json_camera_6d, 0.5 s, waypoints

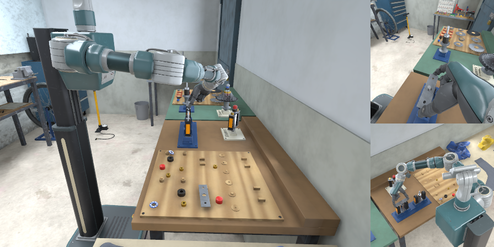R 22 -103 1063, -53 79 31, 0 -37 93, 61, tips 16 -6 125, 15 97 125, 6 45 63, -10 43 56, -22 41 51. Base. Camera 440, 1 -92 -38
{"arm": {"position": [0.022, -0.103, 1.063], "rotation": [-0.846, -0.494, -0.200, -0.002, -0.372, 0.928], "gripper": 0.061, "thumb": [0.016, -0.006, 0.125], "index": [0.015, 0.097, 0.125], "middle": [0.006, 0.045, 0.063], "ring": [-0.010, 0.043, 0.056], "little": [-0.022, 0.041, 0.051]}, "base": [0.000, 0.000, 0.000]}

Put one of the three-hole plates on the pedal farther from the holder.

{"arm": {"position": [0.022, -0.098, 1.065], "rotation": [-0.848, -0.487, -0.210, -0.011, -0.380, 0.925], "gripper": 0.046, "thumb": [0.015, 0.006, 0.127], "index": [0.016, 0.085, 0.127], "middle": [0.006, 0.045, 0.063], "ring": [-0.011, 0.043, 0.056], "little": [-0.021, 0.041, 0.051]}, "base": [0.000, 0.000, 0.000]}
